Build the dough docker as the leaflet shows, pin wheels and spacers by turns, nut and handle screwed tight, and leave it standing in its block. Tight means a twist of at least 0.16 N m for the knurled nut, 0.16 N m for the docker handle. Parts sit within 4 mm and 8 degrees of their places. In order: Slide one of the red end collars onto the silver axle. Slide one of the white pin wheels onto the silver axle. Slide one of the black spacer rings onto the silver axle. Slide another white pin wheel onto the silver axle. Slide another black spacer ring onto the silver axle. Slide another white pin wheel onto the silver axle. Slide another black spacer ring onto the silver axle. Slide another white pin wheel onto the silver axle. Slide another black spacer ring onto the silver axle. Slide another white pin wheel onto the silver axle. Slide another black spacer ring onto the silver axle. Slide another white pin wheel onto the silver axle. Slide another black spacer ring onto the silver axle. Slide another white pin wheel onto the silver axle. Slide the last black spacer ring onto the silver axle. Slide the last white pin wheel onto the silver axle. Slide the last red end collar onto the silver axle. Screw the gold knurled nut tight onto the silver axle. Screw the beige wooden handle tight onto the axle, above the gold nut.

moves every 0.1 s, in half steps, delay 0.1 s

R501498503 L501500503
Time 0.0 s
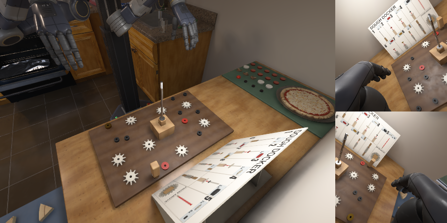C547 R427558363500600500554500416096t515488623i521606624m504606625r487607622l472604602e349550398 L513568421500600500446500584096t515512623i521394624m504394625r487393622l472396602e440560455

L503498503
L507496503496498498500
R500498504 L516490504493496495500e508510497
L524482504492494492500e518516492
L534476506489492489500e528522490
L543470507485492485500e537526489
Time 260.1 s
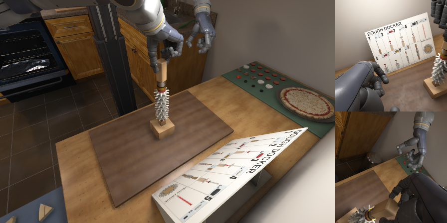C547 R495559356500600500554500584024t516519624i516574625m506543574r490540566l479539560e410517348 L526569401466591478445500583029t516484607i516422608m506456574r490460566l478461559e546519512

hold
hold
hold
Rt499505500i499496500
R497498501500506500500
R497498501500520500500t500505500i500496500e484498496
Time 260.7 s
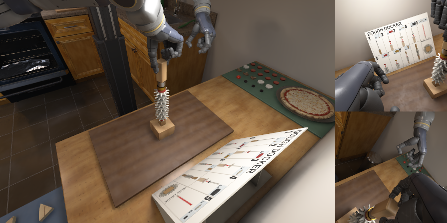C547 R495560356500600500554500584021t515522624i515573625m506543574r490540566l479539560e410518348 L526569401466591478445500583029t516484607i516422608m506456574r490460566l478461559e546519512

R497498501500538500500t500504500i500495500
R496500500500566500500t500504500e441496490
R496500500500588500500t500504500i500496500
R496498500498590499500t500504500i500495500
R497498501498584499500t501504499i500496499e461458494
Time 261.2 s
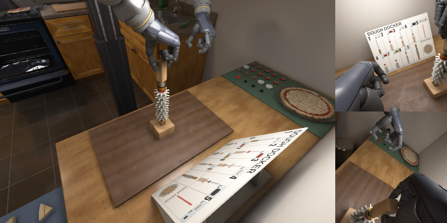C547 R495560356499600500591501541014t514526625i515568626m506543574r490540566l479539560e398516346 L526569401466591478445500583029t516484607i516422608m506456574r490460566l478461559e546519512

R499498502501580498500t502510497i501490497m500500498r500500498l500501498
R499498502501580498500t503516495i503484495m500500497r500500497l501500497e496464498
R499498502501580498500t503517495m500500497l501501497
R499498502500580500500t502517495i502484495m500500497r500500497l501501497
R497496501500582500500m500500497r500500497
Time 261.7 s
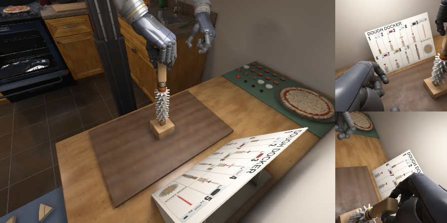C547 R495560356499600500594500466011t515528624i516566625m507543571r490540563l479539557e393506345 L526569401466591478445500583029t516484607i516422608m506456574r490460566l478461559e546519512

R497498501500590500500m500500497l500500498
R498498499500598500500m500500497r500500497l500500498e586488513
R498496499500600500500
R497498501500602500500m500500497r500501497l500501498e600496530
R497498503499602502500
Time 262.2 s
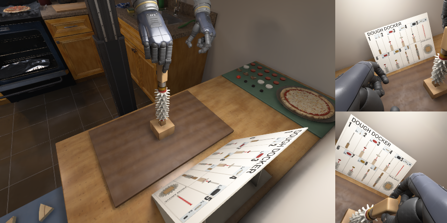C547 R495560356501600501534501406011t515528624i515566625m507543567r490540559l479540553e411502348 L526569401466591478445500583029t516484607i516422608m506456574r490460566l478461559e546518512

R495498502501602503500e595490543
R495498502501602503500m500501498r499501499l500501499e585458549
R495498502499602502500e581448556
R495498502500592500500e564456553
R497496503500574500500m500501499r500501499l500500499e550468547
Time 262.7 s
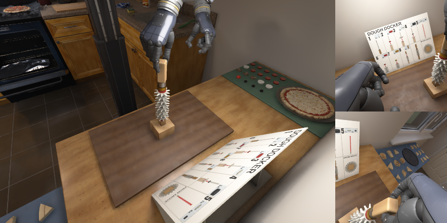C547 R495560356500600500442500419012t515528624i515566625m507544563r490542557l478542552e435495359 L526569401466591478445500583029t516484607i516422608m506456574r490460566l478461559e546519512

R497496501502548501500e532482533
hold
R496496500500504500500
hold
hold
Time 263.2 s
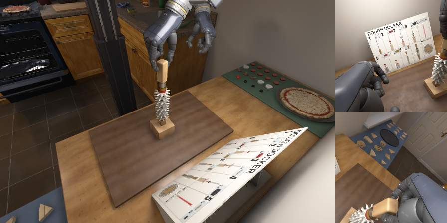C547 R495560356500600500421500439012t515528624i515566625m507545563r490543556l478541551e442491366 L526569401466591478445500583029t516484607i516422608m506456574r490460566l478461559e546519512

hold
hold
R495494502
hold
hold
hold
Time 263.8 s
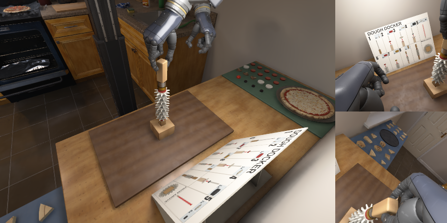C547 R495560356500600500421500439012t515528624i515566625m507545563r490543556l478541551e442491366 L526569401466591478445500583029t516484607i516422608m506456574r490460566l478461559e546519512

R496496500500496500500t500508498i501492498
R497496501500488500500t499500500i500499500
R497496501500472500500t500498500i500502500
R496496500501454498500t500497500i500503500
R496498500501432498500t500496500i500504500e463470480
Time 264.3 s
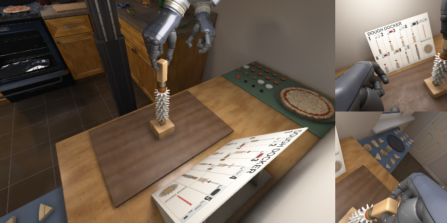C547 R495559356500600500431500427014t515527624i515567625m507545563r490543556l478541551e440489365 L526569401466591478445500583029t516484607i516422608m506456574r490460566l478461559e546519512

R496498500500412500500t500493500i500506500m500499503r500499502l500499501
R496498500500402500500m500499506r500497503l501497503e438466472
R497500501501402498500r500498506l501498505
R497500501500402500500m500500506r500499504
R499498502500402500500i500501500m500500505r500500503e411512458
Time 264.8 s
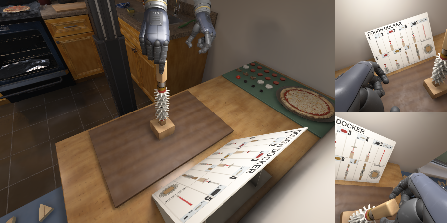C547 R495559356500600500511500401024t515520624i515574625m507544568r490540561l479539555e425481358 L526569401466591478445500583029t516484607i516422608m506456574r490460566l478461559e546519512

R497498501501402498500m500499505r500500502l500501503e407516463
R497500501501404498500r500500502
R497498501501412498500r500500502l500500503e424516481
R497498501503420499500r500500502
R497498501503426499500r500500502
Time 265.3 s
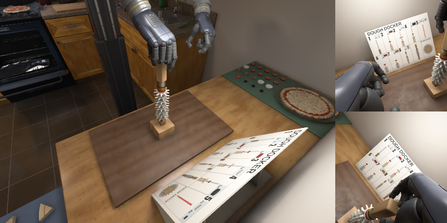C547 R495559356499600500585501447024t515519624i515575625m507543574r490540564l478540559e402483349 L526569401466591478445500583029t516484607i516422608m506456574r490460566l478461559e546519512

R500498500501430498500e462542486
R500500500501434498500
R498500499501432498500e483594484
R497500501500426500500e501630487 Le502498496
R496500500500420500500e529624499
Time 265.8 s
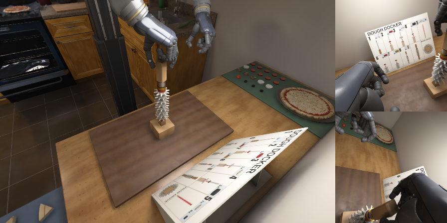C547 R495559356500600500599500511024t515519624i515575625m507543574r490540566l478539559e392499345 L526569401466591478445500583029t516484607i516422608m506456574r490460566l478461559e546519512

R496502500500412500500
R497500503500406500500
R498498504500418500500
R500498504498438499500e563494510
R498498504498464499500
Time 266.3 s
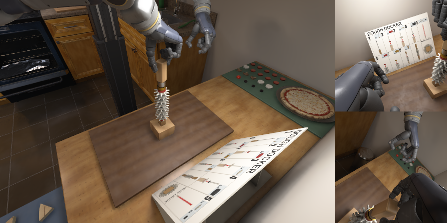C547 R495559356500600501562500578024t515519624i515575625m507543574r490540566l478539559e405518347 L526569401466591478445500583029t516484607i516422608m506456574r490460566l478461559e546518512

R496498500
hold
hold
hold
hold
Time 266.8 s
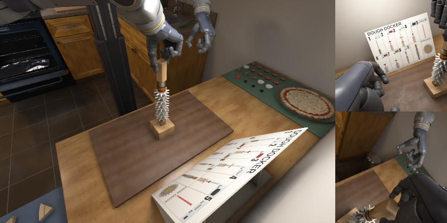C547 R495559357500600500554500584024t515519624i515575625m507543574r490540566l478539559e410516348 L526569401466591478445500583029t516484607i516422608m506456574r490460566l478461559e546518512

R499500502
R497502501
R497502501
hold
hold
R497498501500502500500t500504500i500496500
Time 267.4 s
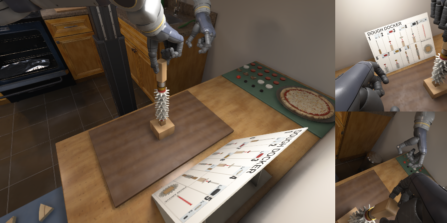C547 R495560356500600500554500584024t515519624i515575625m507543574r490540566l478539559e410517348 L526569401466591478445500583029t516484607i516422608m506456574r490460566l478461559e546518512

R497498501500506500500
R497500501500520500500t500504500i500496500
R497500501500538500500t500503500i500496500e468500493
R496500498500564500500t500503500i500496500
R494498499498588499500t500503500i500496500e430486490
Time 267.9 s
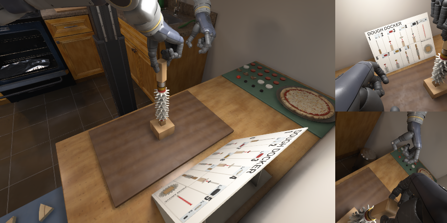C547 R496560356499600500567500575018t515524624i515570625m507543574r490540566l478539559e406517347 L526569401466591478445500583029t516484607i516422608m506456574r490460566l478461559e546518512

R495498502498590499500t500503500i500496500
R497498501501584498500t501500500i500499500e463456495
R499498502501580498500t502506499i501493499m499500499r500500499l501500499
R499498502500578500500t502513497i502487496m500500497r500500497l501500497e496464498
R499498502500576500500t502517496i502484495
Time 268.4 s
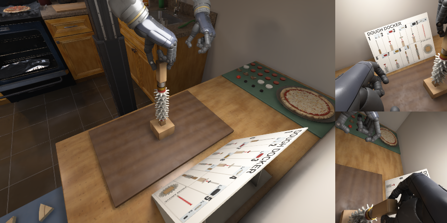C547 R495560356499600500600501504015t514525624i515567626m507543574r490540566l478539559e392508345 L526569401466591478445500583029t516484607i516422608m506456574r490460566l478461559e546519512

R497498501501578498500m500500497r500500497
R497498501501582498500t502517496i502485496m500500497r500500497l501500498e546472504
R497498501500588500500m500500497l501501498
R497498501499596502500t502517495m500500497r500500497l500500498e588486513
R499498502500602500500i502484495m500500497r500501497l500500498e597488522
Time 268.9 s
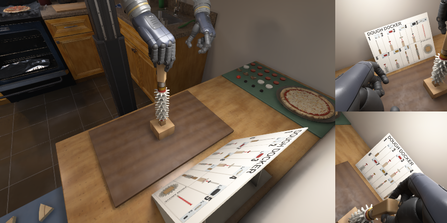C547 R495560356500600501580500440012t515527624i515566625m507543569r490540561l479539556e401501346 L526569401466591478445500583029t516484607i516422608m506456574r490460566l478461559e546518512

R500498500500602500500
R497498501499602502500t502515496m500500497r500501498l500501498
R495500502499602502500e596504541
R494500504501602503500e586472548
R492500503501602503500m500501498r499501499l500501499e581458554
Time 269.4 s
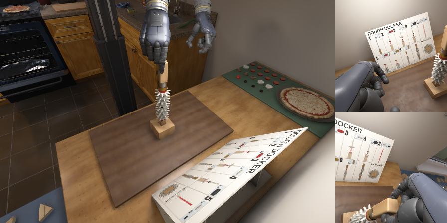C547 R495560356501600500488500401012t515527624i515566625m507543565r490541558l479540552e426501353 L526569401466591478445500583029t516484607i516422608m506456574r490460566l478461559e546519512

R495498502501594503500e568458555
R497498503500576500500e552472546
R497498501500550500500m500501500r500501499e532486531
R496498500500522500500
hold
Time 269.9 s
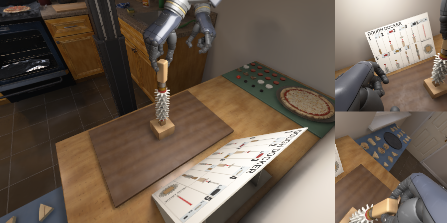C547 R495560356500600500422500437012t515527624i515566625m507544563r490542557l478541551e441491365 L526569401466591478445500583029t516484607i516422608m506456574r490460566l478461559e546518512

hold
hold
hold
hold
R497496503
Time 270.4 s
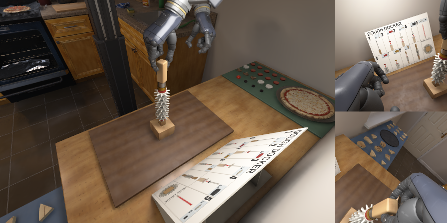C547 R495560356500600500421500439013t515527624i515566625m507545563r490542556l478541551e442491366 L526569401466591478445500583029t516484607i516422608m506456574r490460566l478461559e546518512

hold
hold
R496498500500496500500t500513496i502487496
R496498500500490500500t500505499i501495499
R497496501500474500500t500499500i500501500
R497496501501454498500t500498500i500502500
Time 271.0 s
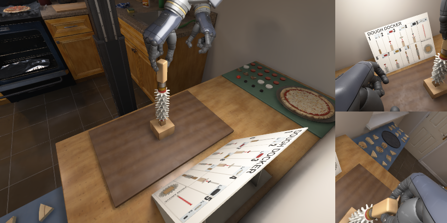C547 R495560356500600500423500436013t516527624i515566625m507545563r490542556l478541551e441491365 L526569401466591478445500583029t516484607i516422608m506456574r490460566l478461559e546518512

R496498498501430498500t500496500i500503500
R496498498500412500500t500495500i500504500e450466474
R497500501500404500500t500494500i500506500m500499504r500498503l500499503
R497500501500402500500i500505500m500498507r500498506e430470470
R497498501500402500500m500498508r500500505
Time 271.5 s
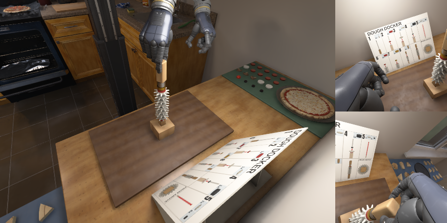C547 R495560356500600500483500402021t515522624i515571625m507545564r490542557l478541552e429484359 L526569401466591478445500583029t516484607i516422608m506456574r490460566l478461559e546518512

R497498501501402498500m500500506r500500503l501498503e413484470
R497498501503402499500i500501500m500501504r500500502l501498503
R497498501501402498500r500500502l501499503e413508474
R497500501501410498500m499500502r500500502
R497498501501420498500r500500502l500500502e439518485
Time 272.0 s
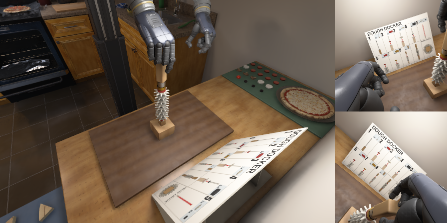C547 R495560356499600500570501429024t515519624i515574625m507544573r490541563l479539557e406481351 L526569401466591478445500583029t516484607i516422608m506456574r490460566l478461559e546518512

R498498499501426498500m500500501r500500502
R500498500501432498500
R500500500501434498500r500500501l500500501
R498500499500432500500e480600481
R497498501500428500500e495630485
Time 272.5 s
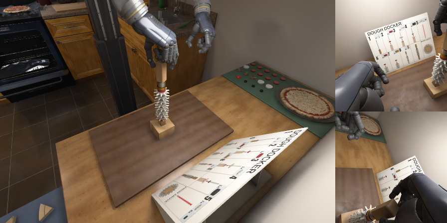C547 R495560357500600500600500491025t515519624i515575625m506544574r490541565l478539559e394491347 L526569401466591478445500583029t516484607i516422608m506456574r490460566l478461559e546518512

R496500500500424500500e519622497
R496502500500414500500
R497500503500406500500
R498498504500416500500
R498498504500436500500e565498510
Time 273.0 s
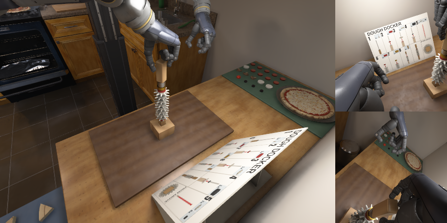C547 R495560356500600500577500564025t515519624i515575625m507544574r490541566l478539559e401516346 L526569401466591478445500583029t516484607i516422608m506456574r490460566l478461559e546518512

R498498504498462499500
hold
hold
R496500500500500500500
hold
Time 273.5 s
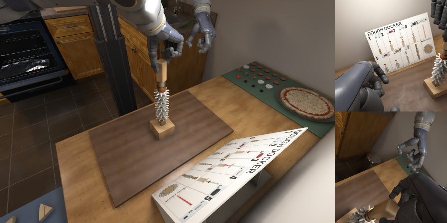C547 R495560357500600500554500584025t515519624i515575625m507544574r490541566l478539559e409516347 L526569401466591478445500583029t516484607i516422608m506456574r490460566l478461559e546518512

Rt499502500i500498500
R497498501499502502500t499504500i500495500
R497498501499506502500t500504500
R497500501500516500500t500504500i500495500
R496500500500532500500t500503500i500495500
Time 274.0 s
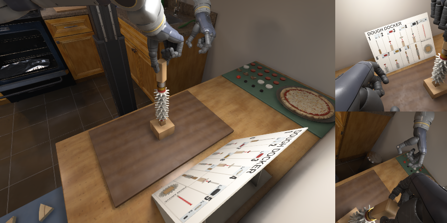C547 R495560357499600500555500583020t515522624i515571625m507544574r490541566l478539559e409516347 L526569401466591478445500583029t516484607i516422608m506456574r490460566l478461559e546518512

R496498498498560499500t500503500i500495500e446494490
R496498498498586499500t500503500i500495500
R496498500501590498500t500504500i500495500e436472492
R497498503501584498500t501504499i500495499
R497498501500578500500t502511498i502489497m500500497r500500498l501501498
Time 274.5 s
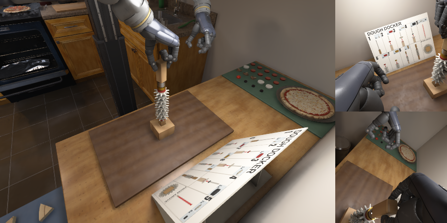C547 R495560356499600500593501537015t514525624i515566626m507544574r490541566l478539559e395513345 L526569401466591478445500583029t516484607i516422608m506456574r490460566l478461559e546518512

R499500502501574498500t503517495i503484494r500500497
R499498502501574498500m500500497l501501497
R497498501500574500500t503518495i502483495m500500497r500500497
R497498501500578500500m500500497r500500497l500500498
R499498502500582500500m500500497l500500498
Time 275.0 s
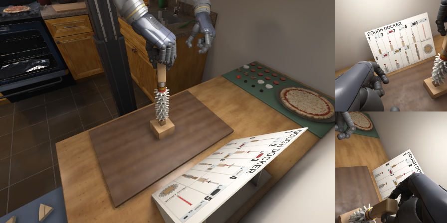C547 R495560356499600500594501467012t515527624i516565625m507544571r490541563l479540556e394500345 L526569401466591478445500583029t516484607i516422608m506456574r490460566l478461559e546518512

R499498502500590500500m500500497r500500497l500500498
R497498501500598500500e589492516
R497498501499602502500t501517495m500500497r500501497l500501498
R497498501499602502500e600502532
R497498503499602502500m500500497r500501498l500501498
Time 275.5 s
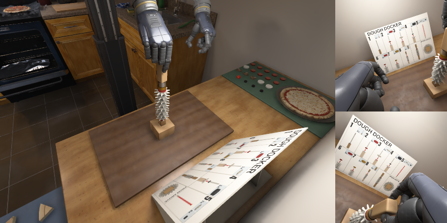C547 R495560356500600501535500406012t515527624i515564625m507544566r490541559l479540554e414498349 L526569401466591478445500583029t516484607i516422608m506456574r490460566l478461559e546518512

R495500502499602502500e587506541
R494500504501602503500e581478550
R494500504501600503500m500501499r499501499l500501499e573456557
R497498503502584501500e559464551
R497498501500564500500e541476541
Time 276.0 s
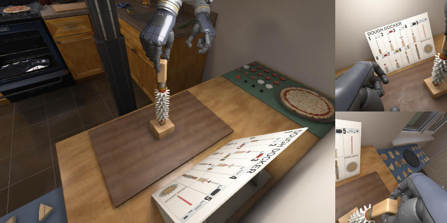C547 R495560356500600500451500413012t515527624i515564626m507544563r490542557l478541552e437494361 L526569401466591478445500583029t516484607i516422608m506456574r490460566l478461559e546518512

R496498500500536500500
hold
R495498502501502498500
hold
hold
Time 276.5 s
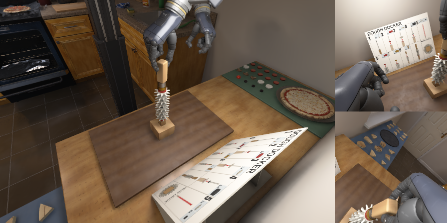C547 R495560356500600500421500439012t515527624i515564626m507545563r490542556l478542551e442491366 L526569401466591478445500583029t516484607i516422608m506456574r490460566l478461559e546518512

R497498501500496500500t502513497i502486496
R497498501500488500500t501505499i501495499e499490502
R497498501500472500500t500499500i500501500
R498498499500454500500t499498500i500502500
R496498498500430500500t499497500i500503500e463472480
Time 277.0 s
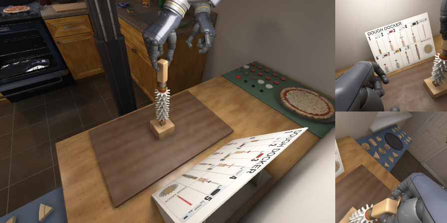C547 R495560356500600500425500434013t516526624i515565626m507545563r490542556l478542551e441489366 L526569401466591478445500583029t516484607i516422608m506456574r490460566l478461559e546518512

R496498500501410498500t499496500i500504500
R496500500500402500500t500494500i500508500m500499505r500499504l500500502e436464471
R497500501500400500500m500498507l501498505
R497498501502400501500m500498508r501497505l500499503e416500458
R497498501500404500500m499500506r500499505l501498505
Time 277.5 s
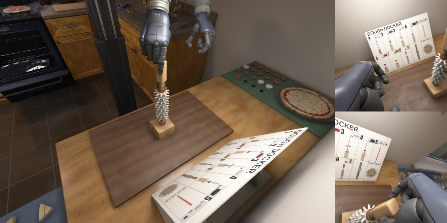C547 R495560356500600500493500400022t515521624i515572626m507544565r490542558l478542552e425480358 L526569401466591478445500583029t516484607i516422608m506456574r490460566l478461559e546518512

R497500501501420498500m499501504r500499505
R497498501501440498500r500501503l501499504e444502483
R497498501501468498500m500500502r500500502
R497498501
hold
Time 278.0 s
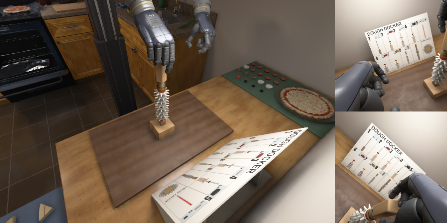C547 R495560356499600500564500423025t515519624i515575626m506544573r490540565l479539559e408481351 L526569401466591478445500583029t516484607i516422608m506456574r490460566l478461559e546518512

hold
hold
hold
R496500498
R496500498
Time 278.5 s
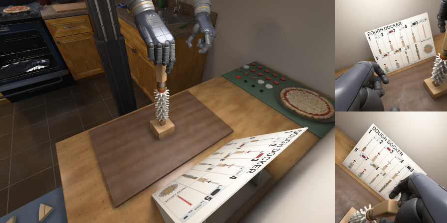C547 R495560356500600500564500423025t515519624i515575626m506543574r490540566l479539559e408481351 L526569401466591478445500583029t516484607i516422608m506456574r490460566l478461559e546518512

R496500500
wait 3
Rt500505500i500494499
hold
R497498501500502500500i500495500
R497498501500506500500t500503500i500496500
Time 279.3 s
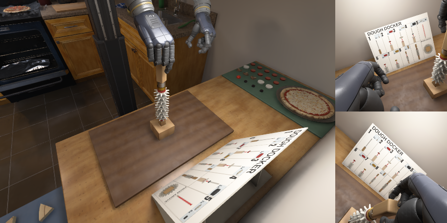C547 R495560356500600500563500423019t515522624i515571625m506543574r490540566l479539559e408482351 L526569401466591478445500583029t516484607i516422608m506456574r490460566l478461559e546518512

R497498501500520500500t500503500
R497500501500534500500t500503500i500496500
R497500501500546500500t500504500i500496500e545500512
R497500501500554500500t501502500i500498500
R497500501498548499500t502509498i501492498m500500498r500501498l500500499
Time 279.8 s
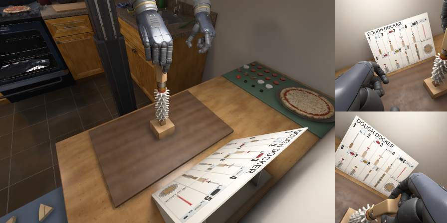C547 R495560356500600501543501409015t514525624i515567626m506543574r490540566l479539559e414482353 L526569401466591478445500583029t516484607i516422608m506456574r490460566l478461559e546518512

R497500503500534500500t503515496i502486496m500500497r500500497l500500497
R496500500500518500500t502516495i502485495m500500497l501500497
R496498500t502517496i502483495m500500497r500500497
Rm500500497r500500497l501501498
R497498501i502484495m500500497l500500498
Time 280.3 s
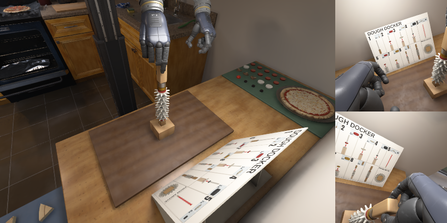C547 R495560356500600500516500401012t515527624i516566625m506543571r490540563l479539557e421483355 L526569401466591478445500583029t516484607i516422608m506456574r490460566l478461559e546518512

Rm500500497r500500497l500500498
Rm500500497l500500498
hold
R499498502m500500497r500501498l500501498
hold
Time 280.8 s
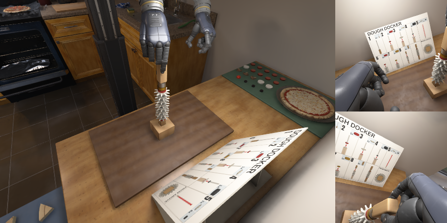C547 R495560356500600500517500401012t515528624i516566625m506543566r490540559l479540553e421483355 L526569401466591478445500583029t516484607i516422608m506456574r490460566l478461559e546518512

hold
Rm500501498r500501499l500501499
hold
Rt502525491i504475491m500501499r500501499
Rt504534486i506467485r499501499
hold
Rt504535485i505466484r500501499
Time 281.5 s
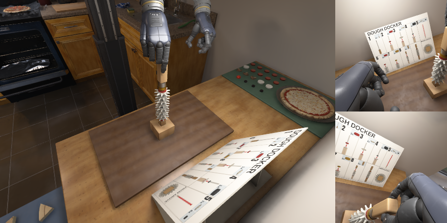C547 R495560356500600500517500401011t515528624i515565625m506545563r490542556l478542551e421483355 L526569401466591478445500583029t516484607i516422608m506456574r490460566l478461559e546518512

hold
hold
Rt503534485
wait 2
R496498500500514500500e514498508
R496498500500532500500
R497498501500556500500
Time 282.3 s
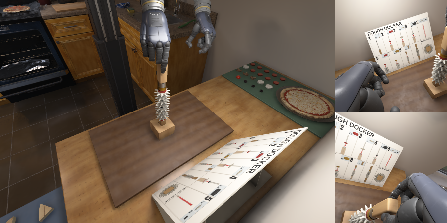C547 R495560356500600500512500401011t515529624i516565625m506545563r490543556l478542551e422483356 L526569401466591478445500583029t516484607i516422608m506456574r490460566l478461559e546518512

R497498501500576500500e561522526
R497498501500574500500
R497498501500562500500
R495498502500550500500t509534486
R493498501500542500500e528514516
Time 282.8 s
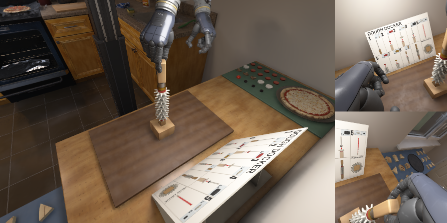C547 R495560356501600500454500411010t509529623i517565625m506545563r490543556l478542551e435488361 L526569401466591478445500583029t516484607i516422608m506456574r490460566l478461559e546518512

R496498500500534500500t514534486
R495498502500528500500
R495498502502518501500t516535485
hold
hold
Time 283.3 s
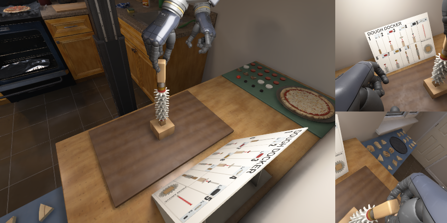C547 R495560356500600500431500428010t507529623i518564625m506545563r490543556l478542551e440491364 L526569401466591478445500583029t516484607i516422608m506456574r490460566l478461559e546518512

Rt517535484i504467484
hold
Rt518536484
hold
hold
